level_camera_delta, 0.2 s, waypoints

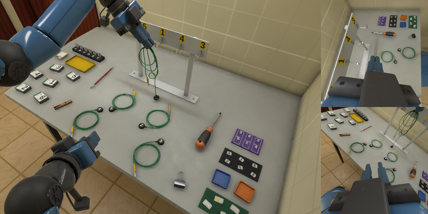R -175 450 288, 4 54 84, 87 -43 23, 22. L -31 345 586, 62 77 -16, -50 23 -84, 2. Camera 1424, 1 74 67, 100 -2 0

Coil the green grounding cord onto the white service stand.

R500500500 L509497511501501500501
